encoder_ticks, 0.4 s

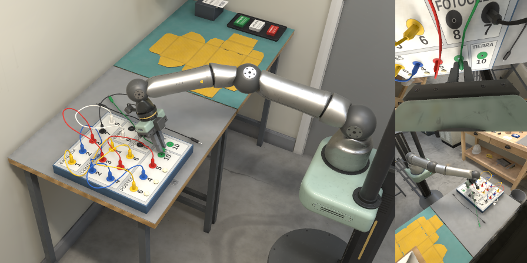R joints -2 78 64 43 134 -100 44, 621 260 74, -40 2 -92, -7 -100 1, 11. Torso joints 493. Camera -1 1363 1284, 30 -68 -67, -89 -45 6
2022,2931,2775,2532,3571,914,2552,11,493

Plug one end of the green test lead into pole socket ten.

2131,2826,2806,2830,3583,1042,2674,0,493
